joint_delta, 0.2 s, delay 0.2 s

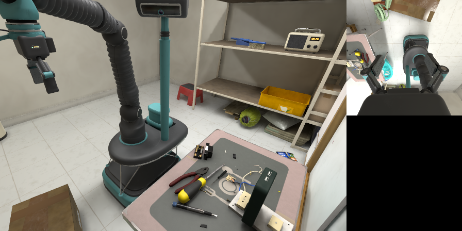R joints -25 3 76 0 101 25, 450 180 304, 0 0 -100, 0 -100 0, 96. Torso joints 151. Camera 564 737 477, -67 -55 -49, -65 76 3

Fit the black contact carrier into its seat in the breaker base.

R436467560499466544460
